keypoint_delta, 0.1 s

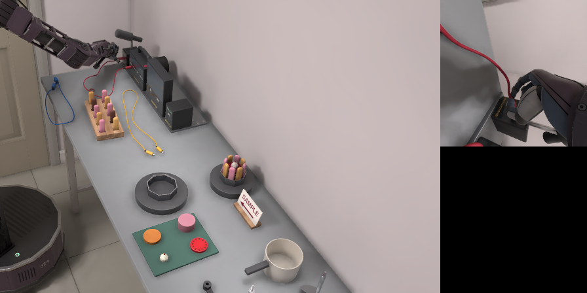R -322 1249 2026, 61 70 37, -52 0 85, 0, tips 17 28 89, 17 42 91, 6 37 54, -8 34 49, -18 34 44. Base. Camera 1295, 7 64 76, 99 -11 0

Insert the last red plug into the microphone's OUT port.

R508500503500499500500499500t498506498i500493496m500500499r500501499l500500499 B500500500
